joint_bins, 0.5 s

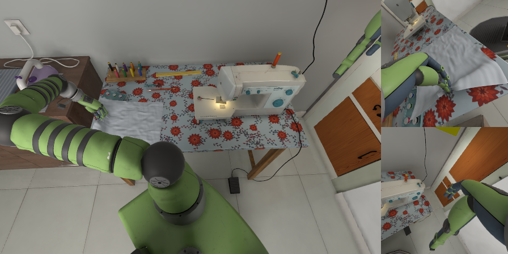R joints -61 23 -13 82 -38 68 55, 511 96 598, 0 0 -100, 100 0 0, 118, tips 15 -28 141, 23 110 144, 6 110 144. L joints -39 -63 -106 80 -38 73 -116, -36 794 69, -9 7 -99, -78 61 11, 0, tips 15 -34 146, 23 -44 143, 6 -45 144. Torso joints 512. Camera 12 57 860, 33 41 -85, 79 -62 0

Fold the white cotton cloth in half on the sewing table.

128 128 128 127 128 129 128 255 128 128 128 128 128 128 128 128 128 143 153 143 175 146 111 150 0 128 128 128 128 128 128 128 128 128 127
